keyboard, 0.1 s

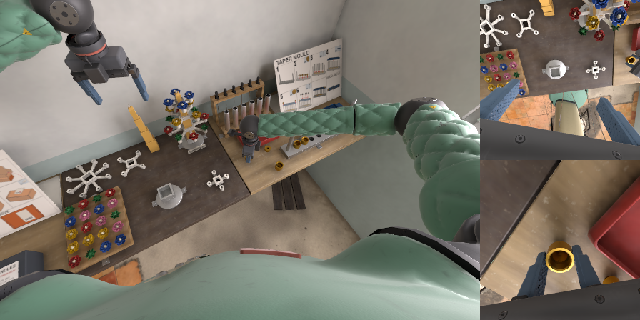R 42 803 510, 0 100 0, 17 0 99, 35. L -310 374 421, 0 100 0, 99 0 12, 110. Base. Camera 839, 0 85 52, 100 0 0

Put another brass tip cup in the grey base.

R> r1 x35
